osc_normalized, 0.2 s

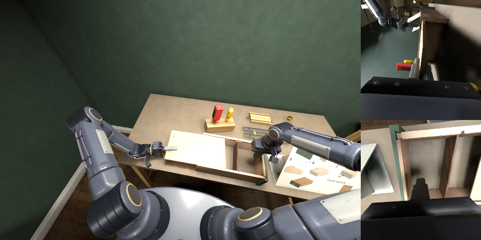R 407 -331 917, 0 1 -100, 2 100 1, 0. L 389 102 881, 22 -98 -1, 0 1 -100, 6. Base. Camera 48 13 1583, 62 11 -78, 17 -99 0

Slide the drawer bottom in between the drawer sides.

[-0.005, -0.015, -0.013, -0.006, 0.005, 0.007, 1.00, -0.007, -0.142, -0.004, 0.000, 0.000, 0.000, 1.00, 0.000, 0.000, 0.000]
